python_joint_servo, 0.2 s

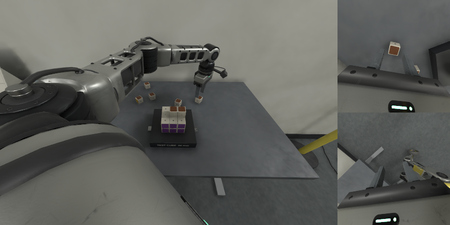R joints 121 78 -105 122 104 -100 -66, 339 -325 1011, 0 0 -100, -94 -34 0, 51. L joints 84 36 -92 56 89 -83 -63, 576 300 862, 0 0 -100, -99 -11 0, 50. Torso joints 375. Base. Head 46 47. Camera 96 57 1248, 48 49 -73, 72 -70 0
right.servo_j([2.114, 1.355, -1.832, 2.126, 1.808, -1.741, -1.145])
right.gripper.move(0.051)
left.servo_j([1.474, 0.629, -1.600, 0.983, 1.556, -1.457, -1.104])
left.gripper.move(0.050)
torso.move(0.375)
base.move(0.000, 0.000, 0.000)
head.move(0.798, 0.821)

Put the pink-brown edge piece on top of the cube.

right.servo_j([2.112, 1.355, -1.833, 2.127, 1.806, -1.739, -1.146])
left.servo_j([1.480, 0.630, -1.611, 0.985, 1.563, -1.451, -1.104])
